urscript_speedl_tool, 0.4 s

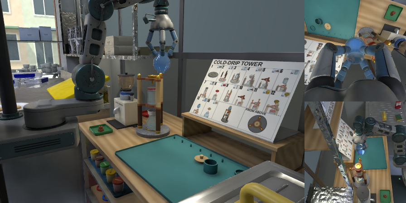R 46 1 1004, 4 100 3, 0 -3 100, 46, tips 0 -31 157, 31 0 157, 0 33 158, -33 0 157. Base. Camera 1192, 0 23 97, 100 0 0

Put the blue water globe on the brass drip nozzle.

speedl(in_tool([0.084, 0.199, -0.032, -0.16, -0.16, -0.11]), a=5)
rq_move(206)
set_thumb([0.000, 0.000, 0.000])
set_index([0.000, 0.000, 0.000])
set_middle([0.000, 0.000, 0.000])
set_ring([0.000, 0.000, 0.000])
set_base([0.000, 0.000, 0.000])
